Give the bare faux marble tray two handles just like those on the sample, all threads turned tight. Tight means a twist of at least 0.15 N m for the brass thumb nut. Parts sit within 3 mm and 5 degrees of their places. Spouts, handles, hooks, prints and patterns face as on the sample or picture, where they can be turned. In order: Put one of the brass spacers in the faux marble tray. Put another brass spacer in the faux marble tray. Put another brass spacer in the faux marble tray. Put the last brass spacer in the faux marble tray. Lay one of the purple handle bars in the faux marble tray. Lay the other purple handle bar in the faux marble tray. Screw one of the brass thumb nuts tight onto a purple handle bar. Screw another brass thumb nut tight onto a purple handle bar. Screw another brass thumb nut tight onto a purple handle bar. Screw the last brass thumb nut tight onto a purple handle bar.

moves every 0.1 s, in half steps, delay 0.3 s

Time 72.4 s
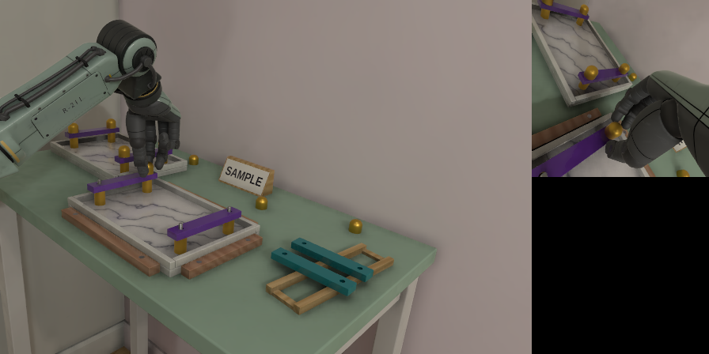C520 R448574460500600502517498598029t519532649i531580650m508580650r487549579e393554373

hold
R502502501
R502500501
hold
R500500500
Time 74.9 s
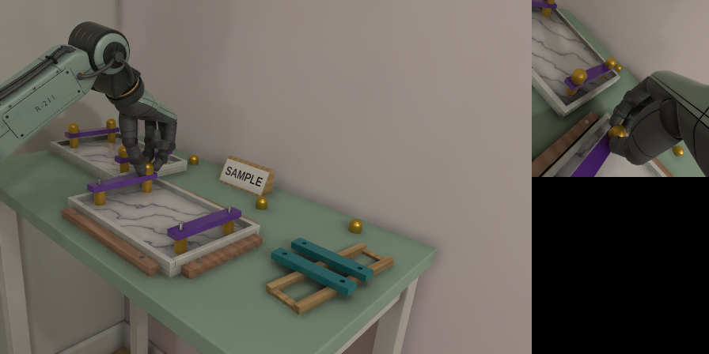C520 R446574461502600504546496589014t516540648i531571649m508574649r487549572e387556371

hold
R503502497500518500500t511537483m499480490r500501498
R503502497500534500500
R503502497498540499500
R503502497498542499500
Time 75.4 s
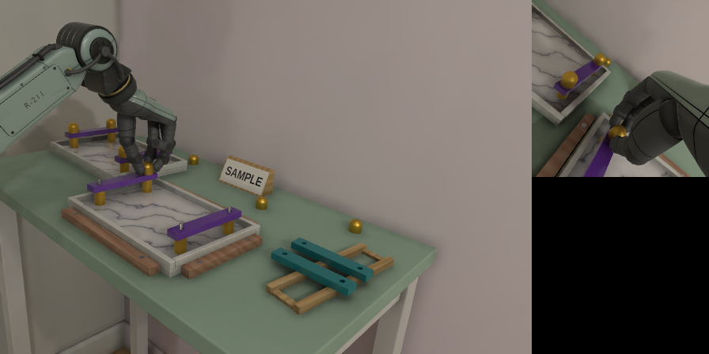C520 R446574461502600504559496581013t516540648i531570649m508574650r486551569e385557370

R503502497500542500500
R504502495499538502500
R504502495497524501500t514537483m499479490
R504500495498510499500
hold
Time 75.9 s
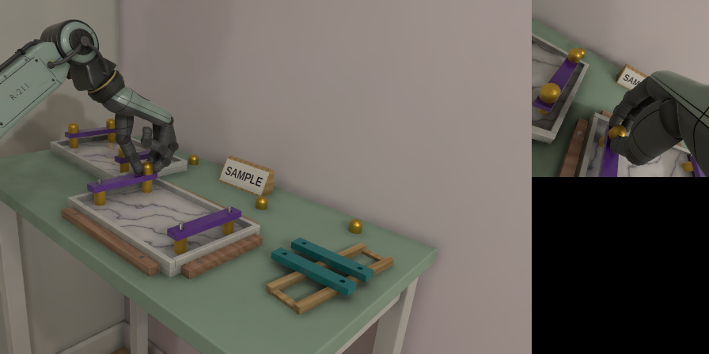C520 R446574462504600503584495555013t514540647i531570649m508575650r486551567e383556372

hold
R505502494499520502500t516537483i496485493m498478489
R505502494499536502500
R503502493498542499500
R503500493498540499500
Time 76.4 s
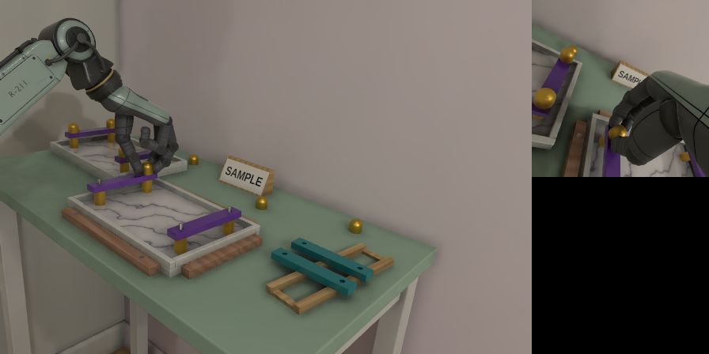C520 R446574462504600503588495548013t514540647i531570649m509575650r486551567e383556373

R505500494497526501500t518537483m500479490
hold
R505500494500504500500
Rt520538483
hold
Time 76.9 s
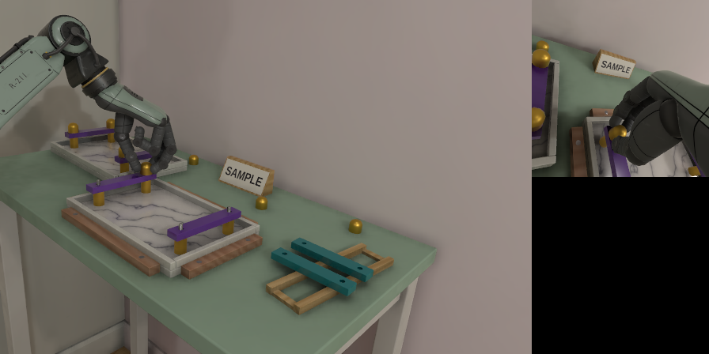C520 R446574461504600501597496522012t513540647i531569648m508575650r486551567e383555379

R501500498500500500500
Rt520538482m498478489
hold
Rt521538482i496484494
R500500500500500500500
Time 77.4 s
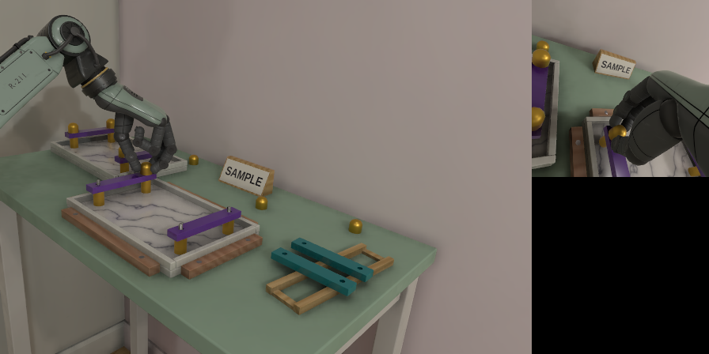C520 R446574461504600501597496523013t514540647i531570649m508575650r486551567e383555379

hold
R501500498
hold
R500500500500500500500t521538482i497483493
hold
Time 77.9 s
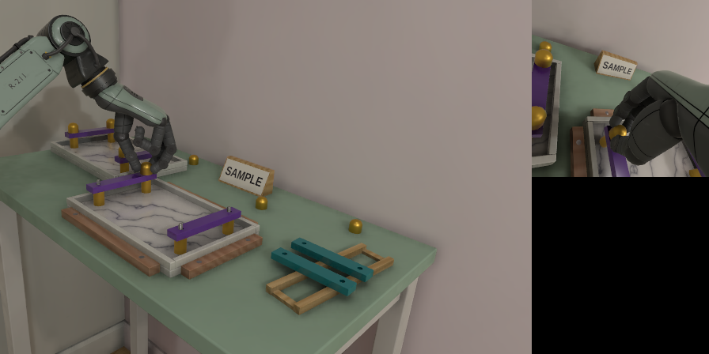C520 R446574462504600501597496525013t515541647i530570649m506575650r486551567e383555378

hold
hold
hold
R501500498500506500500t512522492i497490496m500487494
R502500495500510500500t501502500i500499500m500499500
R506500492500510500500t496499500i500501500m500501500
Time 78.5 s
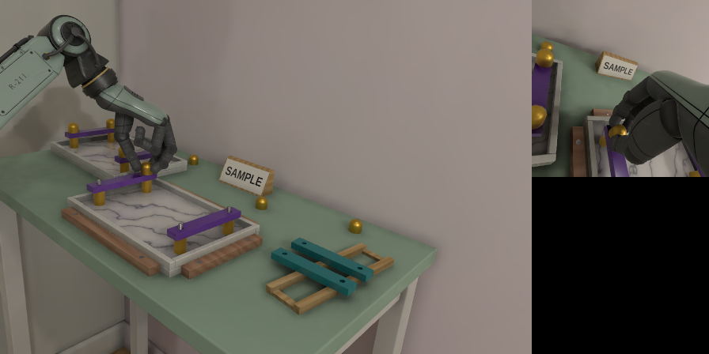C520 R446574462504600501597496526012t517541648i531570649m506575650r486551567e383555378

Rt497499500i500501500
Ri500502500m500501500
Rt499501499m500501500
Rt498498499i500505500m500504500
Rt499492499i500510500m501508500r500498505
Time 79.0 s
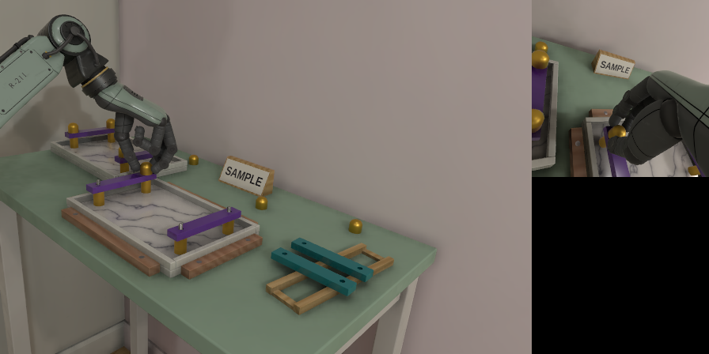C520 R446574461504600501598496522017t519538648i532571649m506576650r486551567e383555379

Rt499488500i499516500m501511500r500498506
Rt501487500i499512500m501510500r500499506
Rt501494501i499506501m501505500r500499507
Rm501501500r500499506
Rr500499505
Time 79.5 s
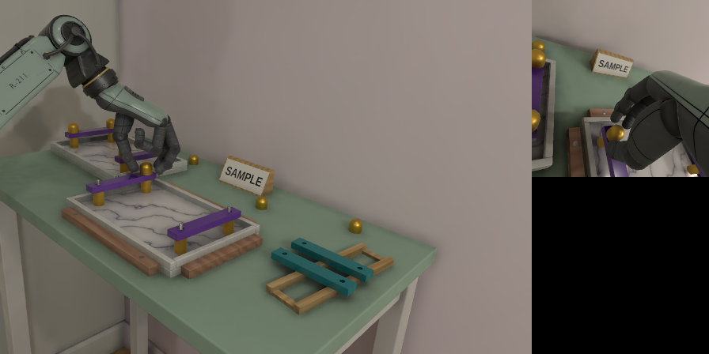C520 R447574461504600501598496521033t518530648i532581649m507584650r487550571e383555379

Rt501501500m500499500r500500503
R500498500
R500496500
R500488500
R500474500
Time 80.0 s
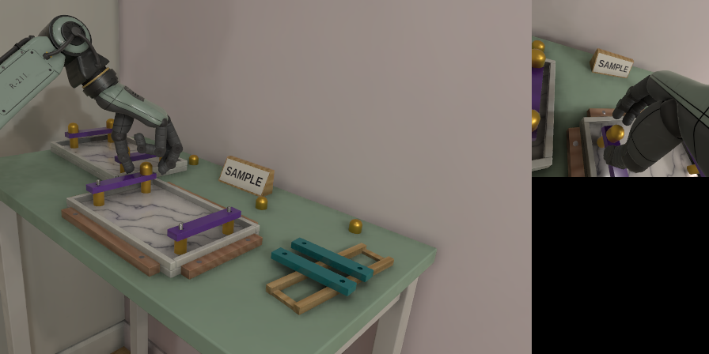C520 R447574461504600501598496521044t519524649i531587650m508588650r487548579e383555379

R501452503
R501424507
R505416524
R513430554
R521460580499502502500
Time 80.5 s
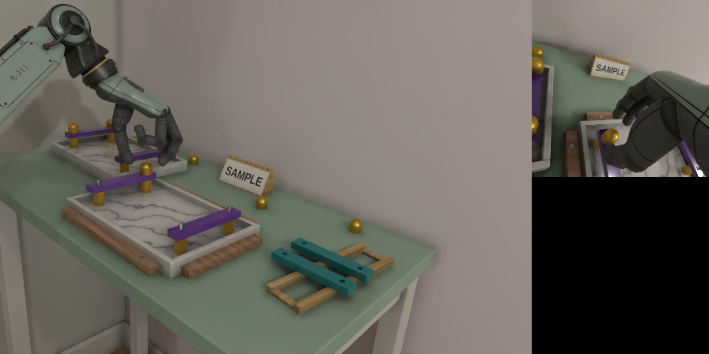C520 R447568461504600501598496521044t519525649i531587650m508588650r487549580e384554381

R523494594
R525518599
R525528599503500499500
R523530596
R520530592
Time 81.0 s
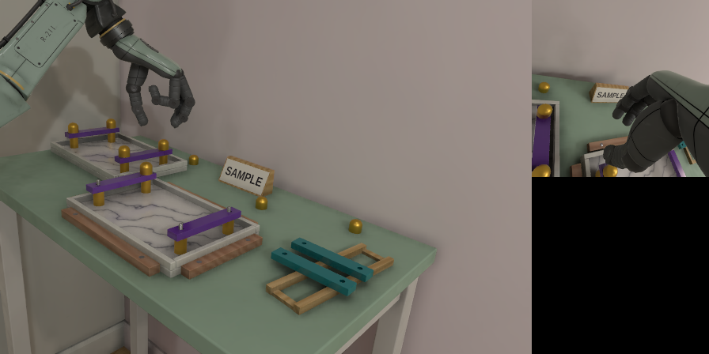C520 R451554477503600501598497520044t519525649i531587650m508588650r487549580e391544400

R520530586504500500500
R520534577
R517538569
R515544559
R512552547504500500500
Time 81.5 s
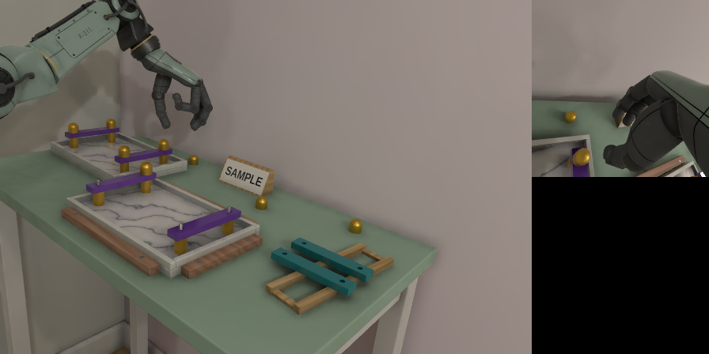C520 R457562503503600501598497520044t520525649i531587650m508588650r487549580e396531416

R510558537
R506554527
R503544517
R501530507
hold
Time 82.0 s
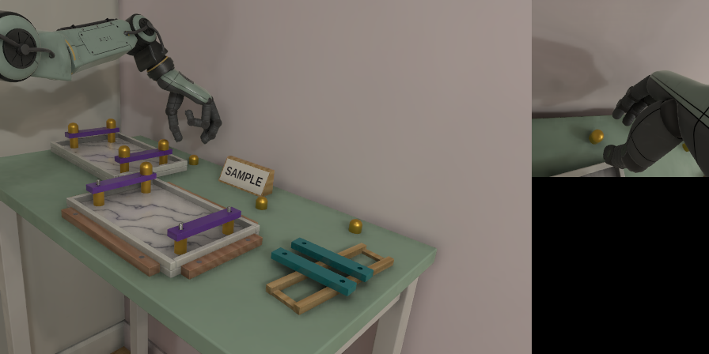C520 R461574518503600502598497519044t520525649i531587650m508588650r487549580e399519426

hold
hold
hold
R500518500t500502500i500497500m500498500
R501534498t500505500i500493500m500494500
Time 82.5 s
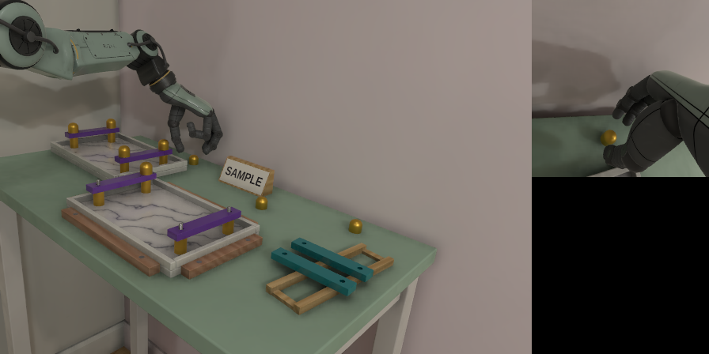C520 R461581520503600503598497520044t520525649i531587650m508588650r487549580e400516429

R503534499t500508500i500490500m500491500
R500524500t500511500i500489500m500489500
R500512500t500511500i500494500m500489500
Rt500509500i500494500m500495500
Rt500504500m500496500
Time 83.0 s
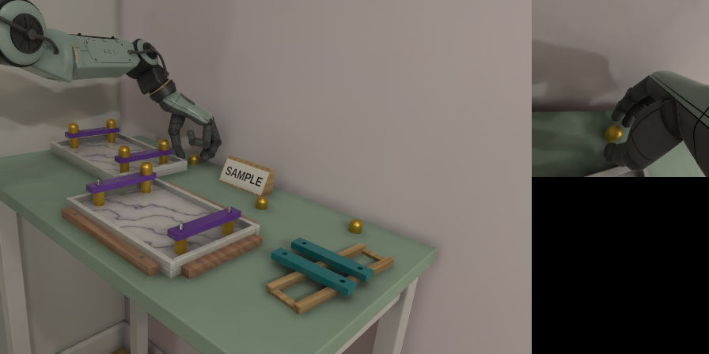C520 R462586520503600503598497520034t520529649i531581650m508583650r487549580e400514429

Rt500502499i500497499m500498499
Rt501507497i499495498m500495498r500500498
Rt501514496i499493498m500493497r500500496
Rt502515496i499494498
R501500498t501515496i499493498m500493497r500500496
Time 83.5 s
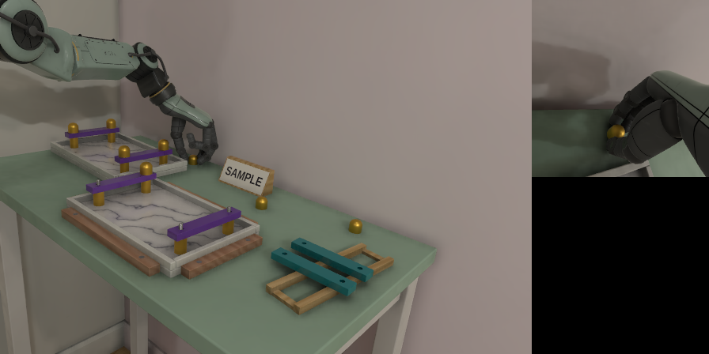C520 R461587520503600503598497520018t519536649i531573651m508574650r487549580e401513430

R500486496t501515496i498492498m499492497r500500497
R497468492r500500497
R493448486t502515496r500501497
R491436481
R491434476500498500500m500493497r500501497
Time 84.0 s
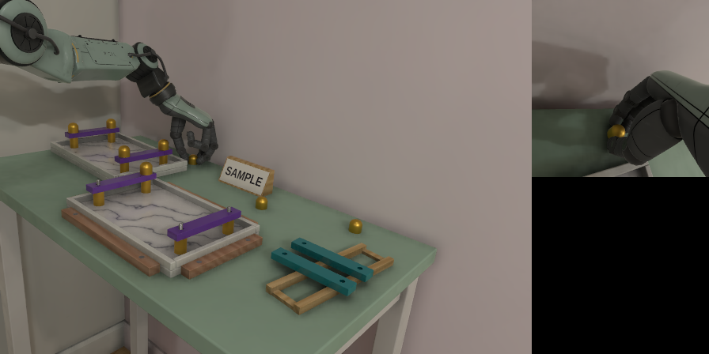C520 R461587520503600503598497519016t519538648i531572650m508573650r487549574e400515429

R488442468500496500500
R487450461500494500500r500501497
R485458456500486500500
R482468452497476501500
R480480447497470501500r500501499
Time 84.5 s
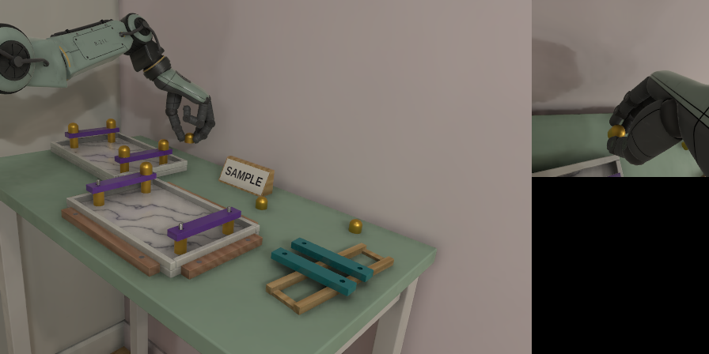C520 R459571514503600504598496521015t519538648i531572650m508572650r487550570e397525421

R479490440499466502500
R476496432500464500500
R474498427500464500500
R474500427497464501500
R474502427497464501500
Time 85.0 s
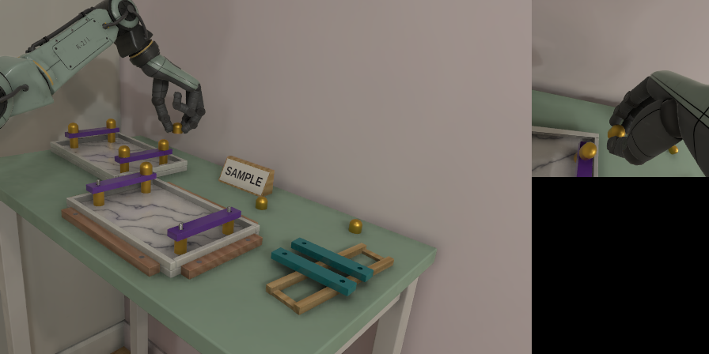C520 R454563500502600505590496543015t519538648i531572650m508572650r486551568e395538407

R474502427499464502500
R474502427499464502500
R474502427499462502500
R474502427499462502500
R474502427499464502500
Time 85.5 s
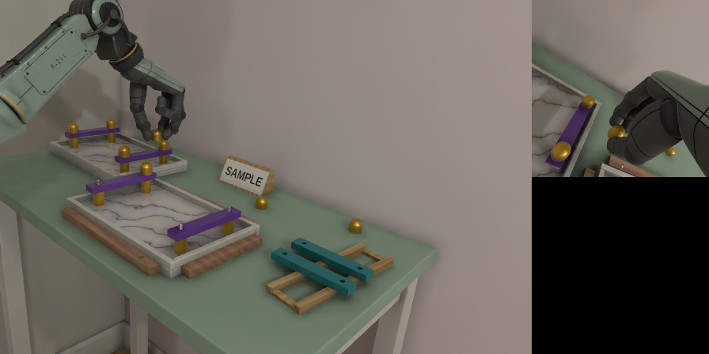C520 R446563480501600505571496570015t519538648i531572650m508572650r486552568e391550388

R473502429499464502500
R473502429497464501500
R474502427497464501500
R475502429499464502500
R476504437499466502500
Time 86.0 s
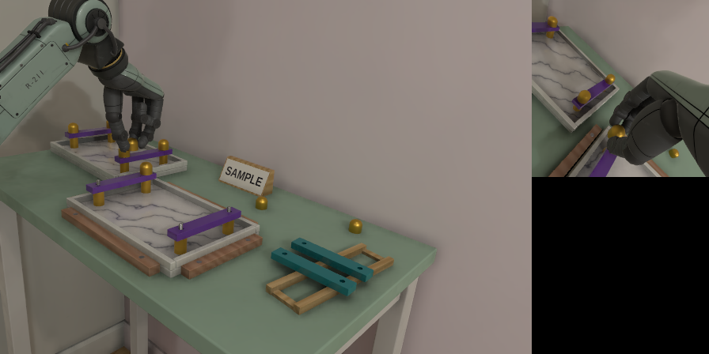C520 R438563460499600505543496590015t519538648i531572650m508572650r486552568e387556372

R483510451499472502500
R491516472499480502500
R497516488497488501500
hold
R500502500
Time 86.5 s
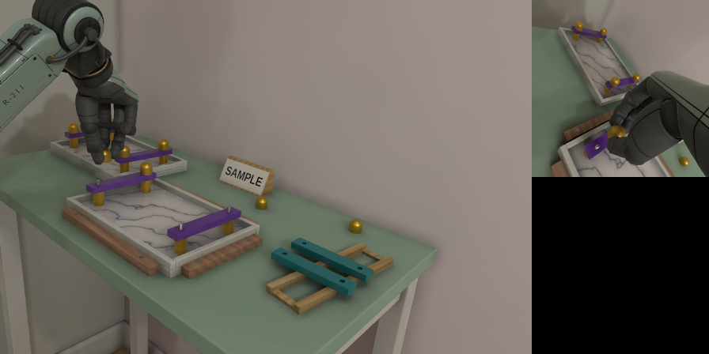C520 R431564443498600505512496599015t519538648i531572650m508572650r486552568e383558362

hold
hold
R500500500
hold
R498500499
hold
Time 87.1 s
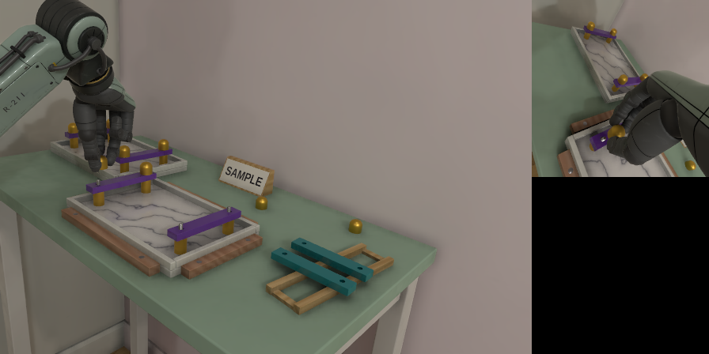C520 R431567441497600503507497600015t519538648i531572650m508572650r486552568e382558361

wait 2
R498514499503500503500
R495526498506500507500
R496526498506500507500
R498520499
R500516500
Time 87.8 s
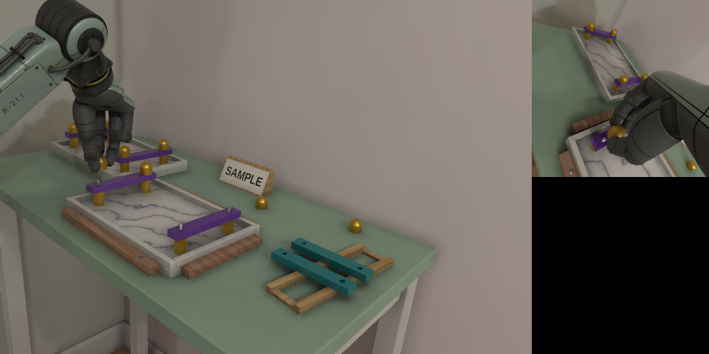C520 R431568441496600504507496600015t519538648i531572650m508572650r486552568e382559360

R500514500
hold
hold
R500502500
hold
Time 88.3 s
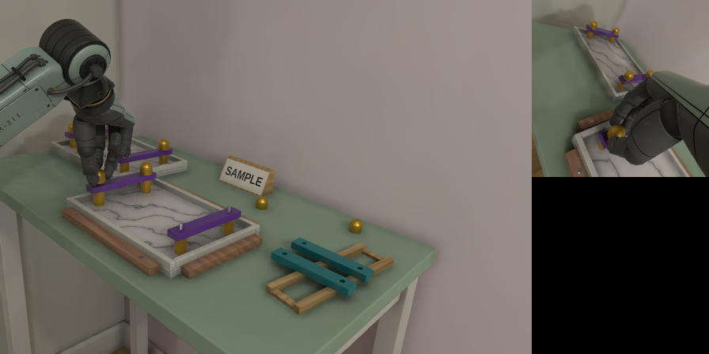C520 R430573441493600507507494600015t520538648i531572650m508572650r486552568e379559358

Rt501511497i499494498m500495499
R500504500t500504499i500498499m500498499
Rt500499500i500501500m500500499
Rm500501500
Rt500499500i500501500m500501500
R501502498494500493500t500499500i500501500m500501500
R505500494491500487500t500497500i500503500m500503500
R519500487494500489500t500494500i499508500m500507500r500499503
R532500488t500496500i499507499m500507500r500497507
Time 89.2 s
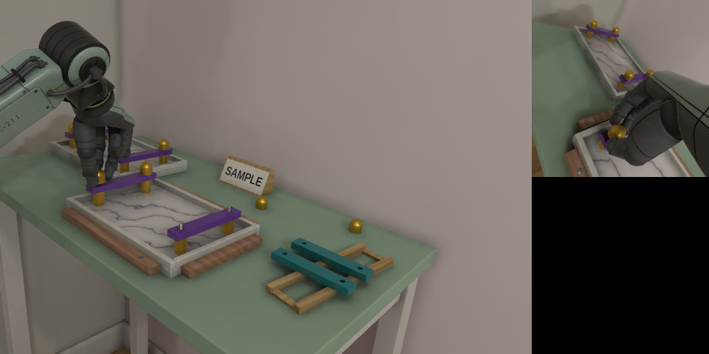C520 R430574441494600506507494600019t520536649i531574651m508574650r486552568e379559358

R527500512498502499500t500498500m500504500r500497508
R506500540i499500498r500498508
R461500537i500498499r500500505
R425500515i501497500r500500503
R435498479r500500502
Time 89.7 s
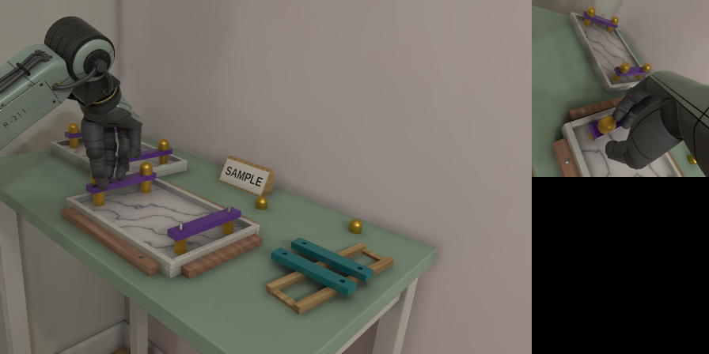C520 R435574442500600502508498600032t519531648i530583650m508581650r487548575e381559360

R474500455t506507500
R539502463
R583502487t500501500
R566502519m500494499
R519500541
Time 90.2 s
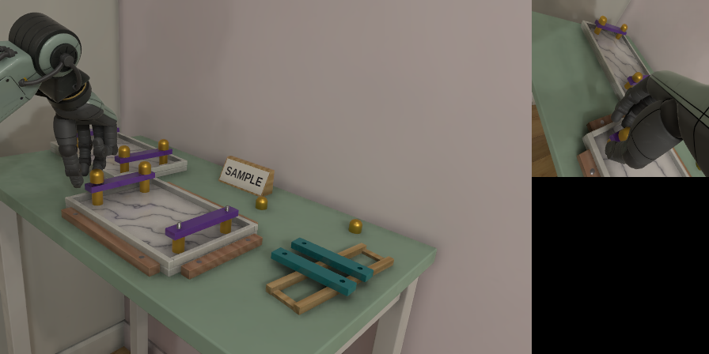C520 R425574439501600502507498600032t520531649i531580650m508585651r487548580e375560355

R458498536i499499500m500499500
R422498513
R435500479t504502500m500501500
R478500457t506507499
R541500463t502502500
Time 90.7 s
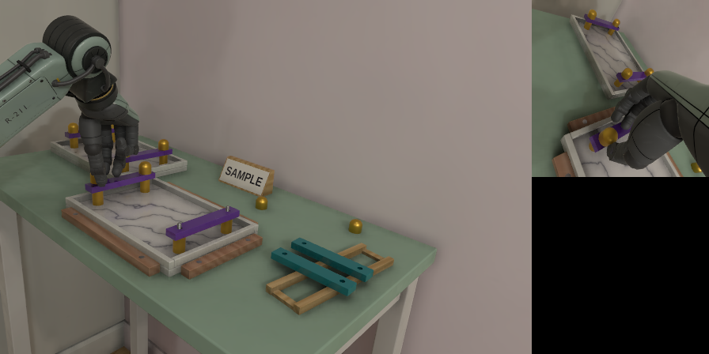C520 R430574445500600501508499600034t514527649i531581650m508580650r487548580e381559361

R583500487
R566502519t499499500m499494499
R519502541
R459498537m500499500
R422498513
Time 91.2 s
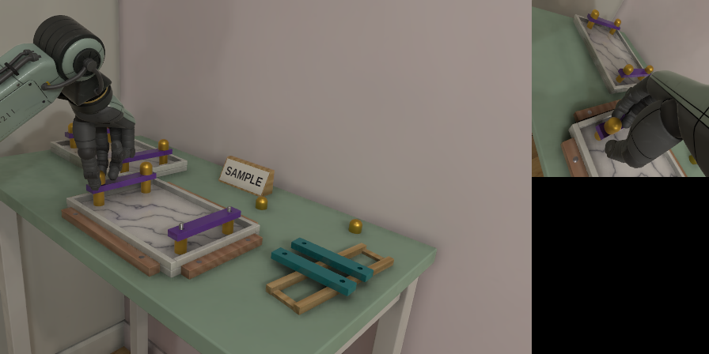C520 R434574439500600502508498600031t520532649i531583650m509582650r487548580e379559358

R435498479
R476498456t506507500
R541502463t502502500
R583502487
R566502519t499500500
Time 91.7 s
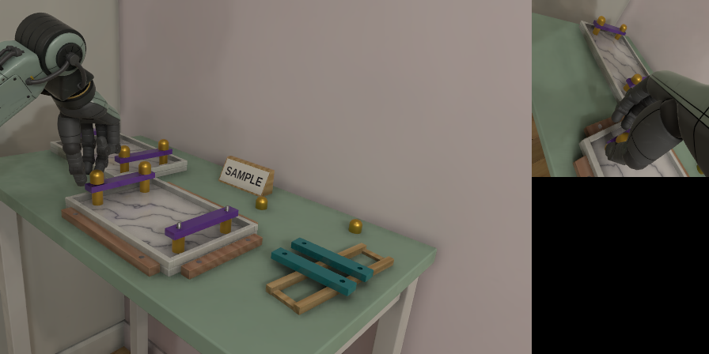C520 R424573442501600502508498600031t519530649i530581650m508580650r487548580e376559357

R519500541
R459498537
R422498513
R435500479t504502500
R475500458t507507499
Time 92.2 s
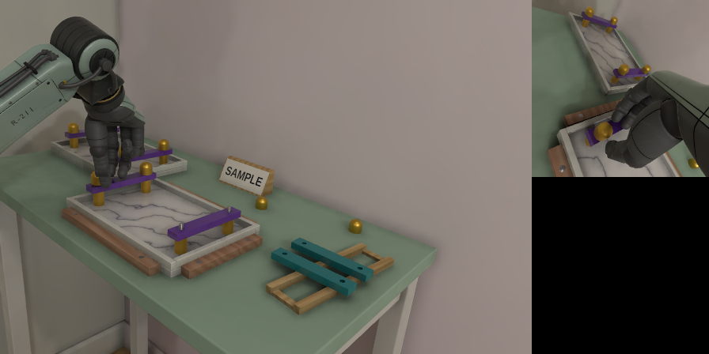C520 R434574444500600502508498600030t519532649i530581650m508580650r487548580e382558361

R541502463t502502500
R584502485
R566502519
R519502541t499500500
R459498537
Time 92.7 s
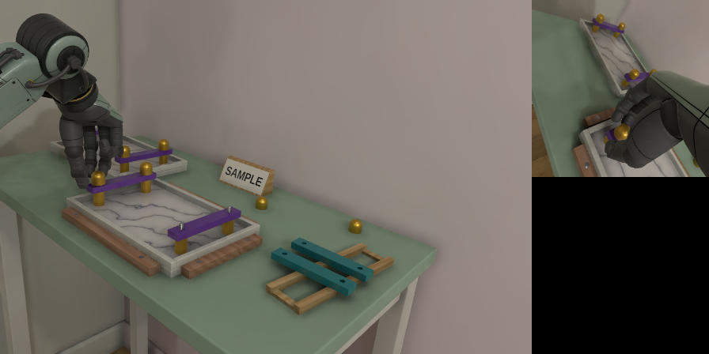C520 R429574439501600502507498600032t520532649i531582650m509585651r487548580e376559356

R424498514
R435498479
R475500458t506507499
R541502463t502502500
R584502485
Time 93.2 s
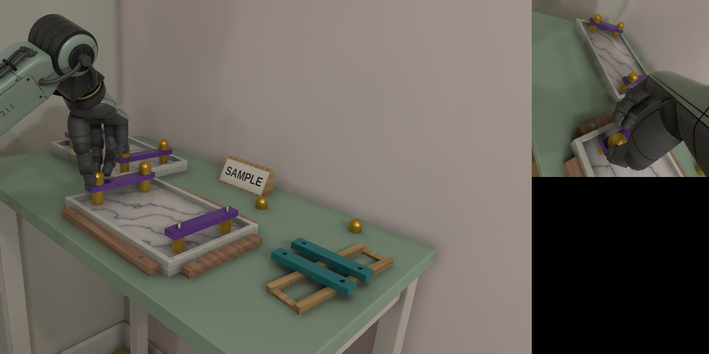C520 R425574444500600502508498600033t517529649i530581650m508580650r487548580e378559359

R566502519t499499500
R519502541
R459498537
R422498513
R435498479t504502500
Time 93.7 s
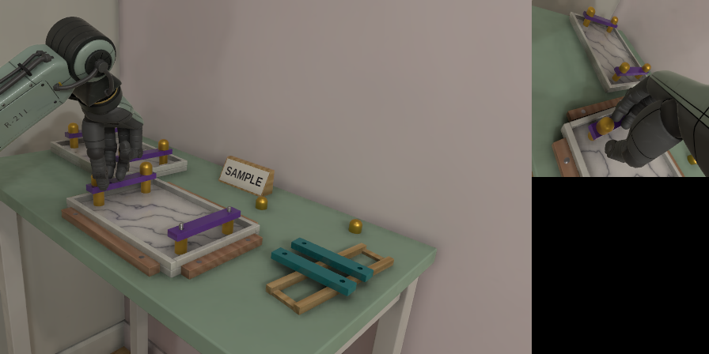C520 R435574442500600502507498600030t520532649i531581650m508580650r487548580e381559360

R477500459t506507500
R541502463t502502500
R584502485t500501500
R566502519
R519502541
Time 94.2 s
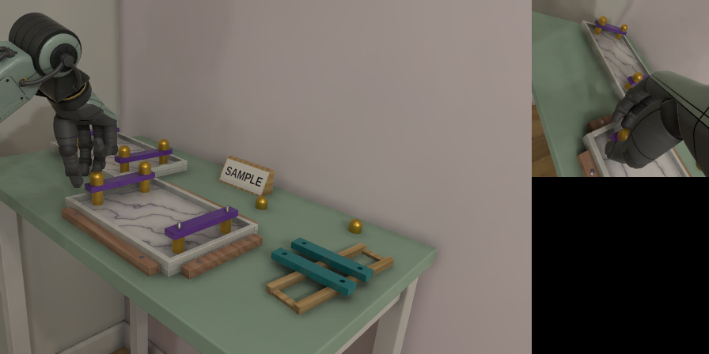C520 R425574440501600502507498600031t520532649i530581650m509584651r487548580e375560355

R459498537
R422498513
R435498479
R468498459t512505500
R520500474t504502500
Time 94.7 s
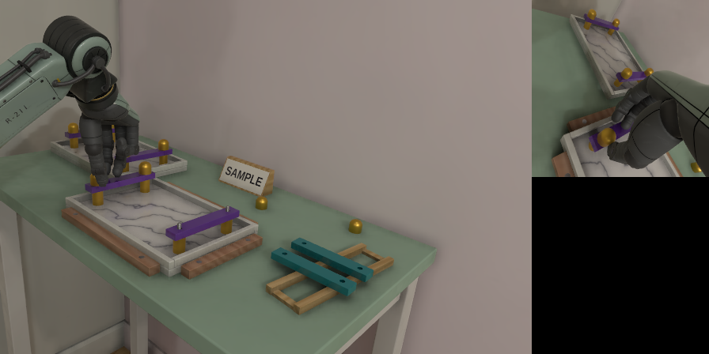C520 R430574445500600501508499600032t511529648i530581650m508580650r487548580e381559361

R555502501t501501500
R549502509t499500500m499497499
hold
hold
R496498498
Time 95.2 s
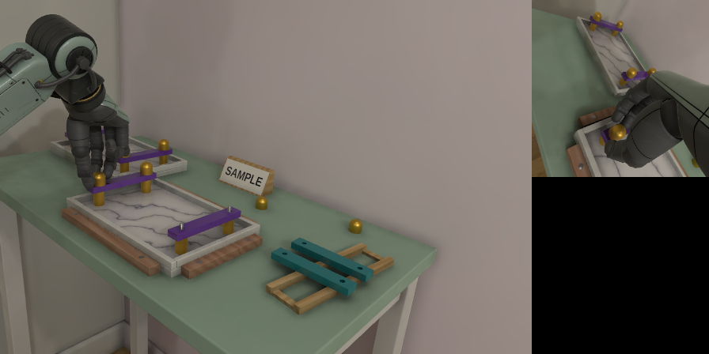C520 R431574441500600502508498600030t521532649i530581650m509581650r487548580e377559357

hold
hold
hold
R500500500
hold
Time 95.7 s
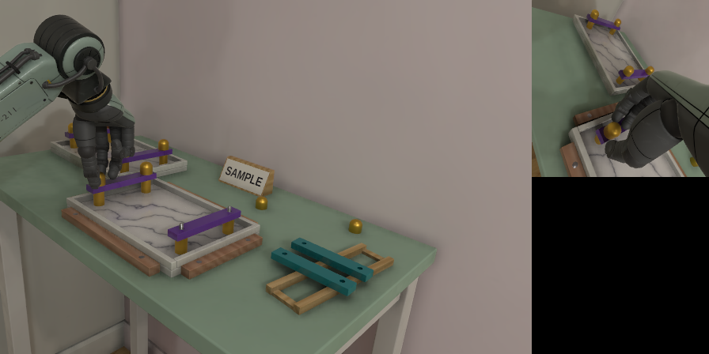C520 R432574441500600502508498600030t520532649i530581650m508580650r487548580e379559358

hold
R502500501
hold
R498500499
R493500497
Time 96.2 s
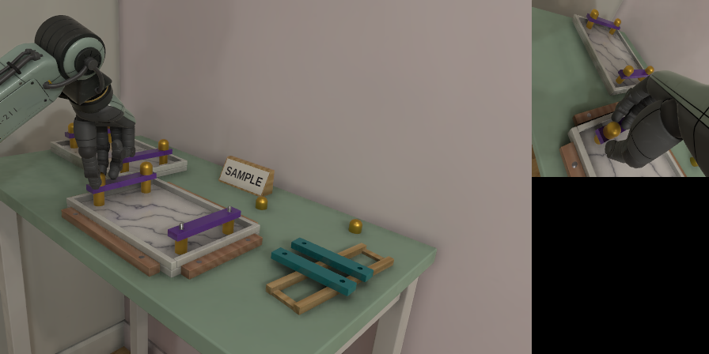C520 R432574441500600502508498600030t520532649i530581650m508580650r487548580e379559358

R501500492
R522500486
R529500500i500499500
R520500529
R486500542
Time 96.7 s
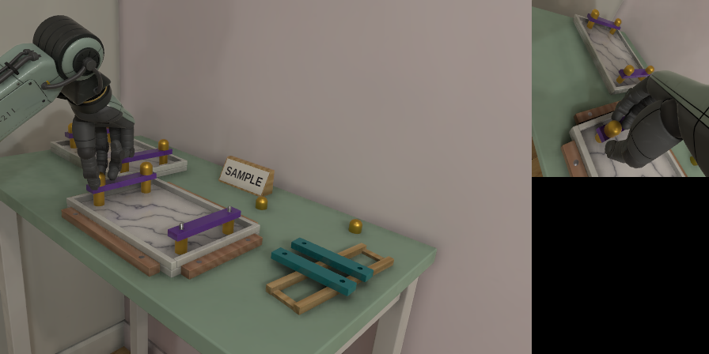C520 R432574440500600502508498600030t520532649i531582650m508580650r487548580e379559358

R439500529
R426500495
R447500463t509503500
R502500457t511506500
R565500472t502502500
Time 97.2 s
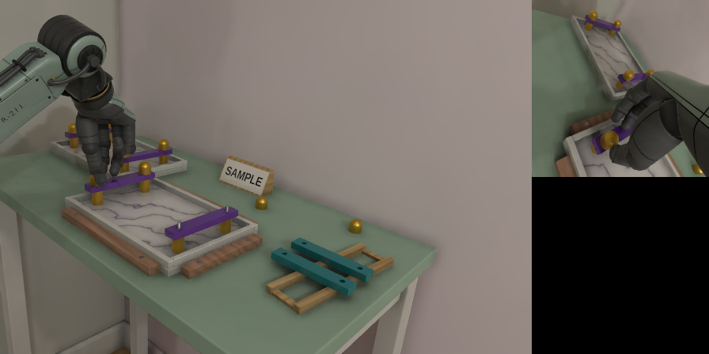C520 R429574445501600501508499600034t507528648i531580650m508580650r487548580e380559360

R582502502
R549502533m499494498
R493500541t499499500m500499500
R436498526
R423498496
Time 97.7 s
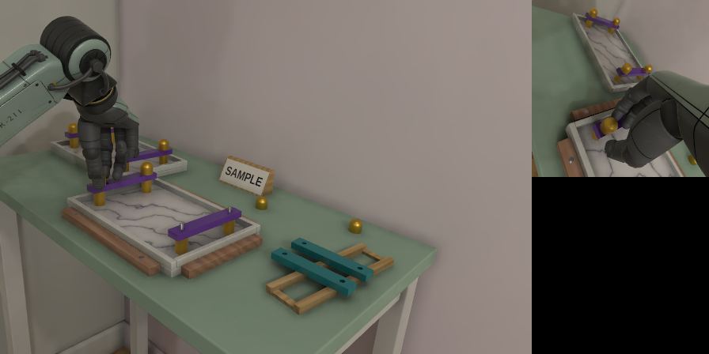C520 R435574441500600502507498600030t520532649i531582650m508581650r487548580e380559359

R448498464t509503500
R497500463t509505500
R544502489t502502500
R557502506t499501500
R532500506
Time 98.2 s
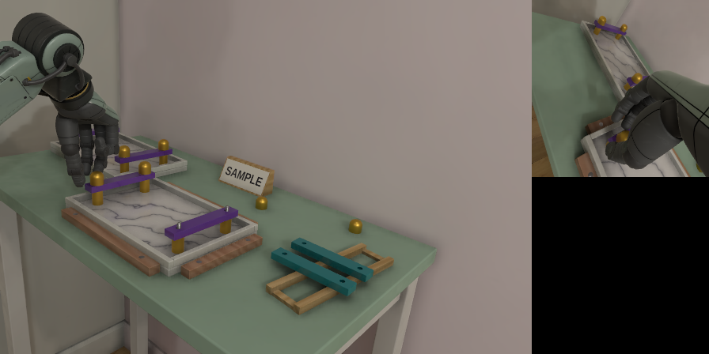C520 R424574441501600502508498600031t519531649i531580650m508581650r487548580e375559356

Rt499500500
R496498498
hold
hold
R495504502503500499500t500502500i500498500m500498500
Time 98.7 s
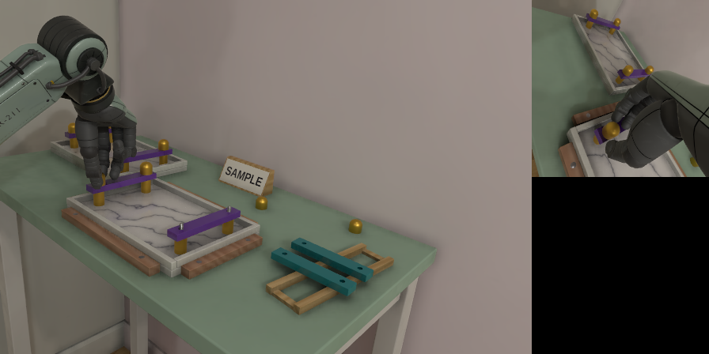C520 R432574441500600502508498600029t519532649i531580650m508580650r487548580e379559359

R488504503504500500500t500505500i500494500m500495500
R488500501m500495500
Rt500504500i500494500m500495500
Rt500499500i500494500m500494500
R502502501t500499500i500494500
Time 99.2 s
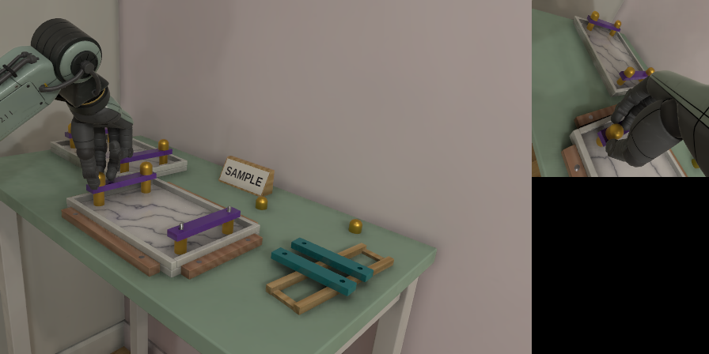C520 R430574441500600504508496600023t520535649i531577650m508577650r487548580e378559357

Ri500500499m500494500
R500502500t501516496i499493497m500494497r500500499
Rt503532489i497486494m499488493r500500496
R501504498500502500500t505542482i496479492m499483490
R500502500500516500500t504534486i497483494m499486492r500500496
